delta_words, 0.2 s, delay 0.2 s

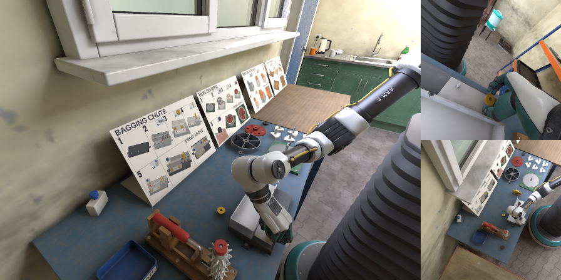R 201 536 323, -1 100 0, 78 1 -63, 33, tips 15 24 124, 24 72 125, 7 72 125, -10 40 66, -22 39 59. Base. Camera 586, 2 55 83, 100 -4 0

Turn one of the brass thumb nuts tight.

R left 2 cw 1 close 12t500506500i500492500m500495500r500500500l500500500
